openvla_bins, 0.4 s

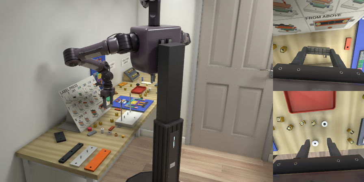R 148 -91 2198, -1 94 34, 37 -31 88, 47. L -201 99 1736, -1 94 33, 53 -28 80, 63. Base. Camera 766, 1 -94 -34

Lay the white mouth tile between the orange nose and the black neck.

128 128 128 128 128 128 109 161 105 194 129 115 124 127 128 128 128
